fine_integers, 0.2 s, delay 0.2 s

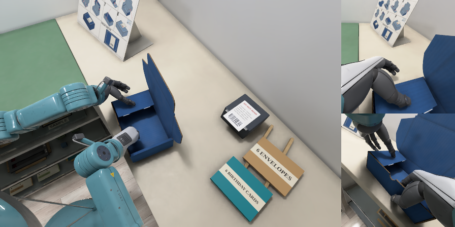R 473 -2 16, 4 27 -96, 99 -11 1, 0, tips 18 38 124, 21 51 124, 3 46 121. L 598 106 66, 54 -47 -69, -42 -87 27, 77, tips 12 -2 124, 21 -93 125, 4 -93 125. Base. Camera 371 -274 644, 40 31 -86, 64 -76 2
47269,-221,1635,-21958,-19726,-3182,0,1759,3769,12353,2065,5059,12387,307,4558,12130,59780,10573,6585,25301,-4327,9317,7661,1183,-171,12431,2109,-9324,12536,412,-9339,12538,0,0,0

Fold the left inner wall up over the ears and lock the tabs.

47020,-248,34,-21969,-19718,-2886,59,1955,6962,10751,1917,3164,11372,444,4037,11887,62125,9076,5972,24953,-5610,9076,7793,1419,-17,12430,2104,-9283,12534,409,-9324,12538,0,3,1
